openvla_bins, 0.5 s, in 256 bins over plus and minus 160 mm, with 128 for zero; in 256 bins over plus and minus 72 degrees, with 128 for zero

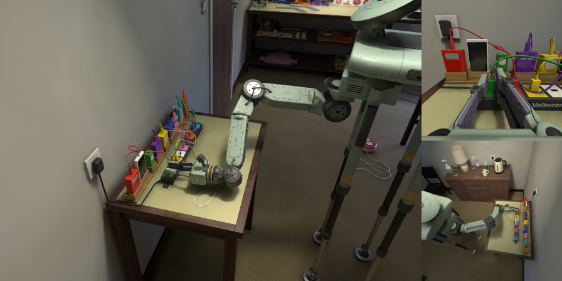R -154 111 1235, -97 -11 24, 25 -56 79, 16. Base. Camera 872, 0 -81 -58

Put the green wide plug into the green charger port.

128 129 129 128 128 128 66 128 128 128
